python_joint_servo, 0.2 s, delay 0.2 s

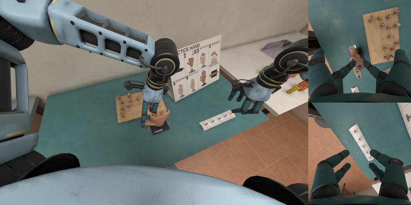R joints 116 79 -107 122 -82 94 -135, 389 -319 201, 0 0 -100, 100 -4 0, 45, tips 19 -31 131, 19 31 131, -19 31 131, -19 -31 131. L joints 126 17 -112 114 -61 83 95, 342 59 208, -3 25 -97, 99 17 2, 112, tips 19 84 122, 19 -84 122, -19 -15 131, -19 16 131. Torso joints 660. Base. Camera 123 6 567, 55 6 -83, 10 -99 0
right.servo_j([2.028, 1.383, -1.876, 2.128, -1.427, 1.648, -2.361])
right.gripper.move(0.045)
right.move_thumb(0.019, -0.031, 0.131)
right.move_index(0.019, 0.031, 0.131)
right.move_middle(-0.019, 0.031, 0.131)
right.move_ring(-0.019, -0.031, 0.131)
left.servo_j([2.197, 0.299, -1.949, 1.991, -1.062, 1.456, 1.656])
left.gripper.move(0.112)
left.move_thumb(0.019, 0.084, 0.122)
left.move_index(0.019, -0.084, 0.122)
left.move_middle(-0.019, -0.015, 0.131)
left.move_ring(-0.019, 0.016, 0.131)
torso.move(0.660)
base.move(0.000, 0.000, 0.000)

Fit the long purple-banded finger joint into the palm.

right.servo_j([2.026, 1.380, -1.877, 2.125, -1.429, 1.645, -2.362])
right.move_index(0.019, 0.032, 0.131)
right.move_middle(-0.019, 0.032, 0.131)
left.servo_j([2.195, 0.333, -1.992, 2.125, -1.044, 1.382, 1.877])
left.move_index(0.019, -0.083, 0.122)
left.move_middle(-0.019, -0.001, 0.126)
left.move_ring(-0.019, 0.001, 0.126)
